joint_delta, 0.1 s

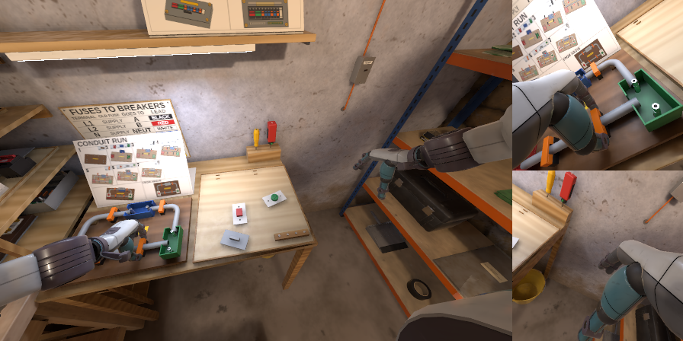R joints -3 130 -25 128 22 -15 104, 499 -481 1061, 0 0 -100, 100 0 0, 119, tips 21 -14 152, 30 130 154, 6 130 155. L joints 35 88 -60 137 20 -54 79, 430 362 913, 0 0 -100, -100 -6 0, 31, tips 21 -23 153, 22 -93 154, 9 -56 78. Torso joints 546. Base. Head -8 45. Camera 138 -12 1528, 70 -10 -71, -14 -99 0

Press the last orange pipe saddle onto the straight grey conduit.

R505500497502499500500500 L502504503505506498499485t502469493i504530492m500500500 B500500500
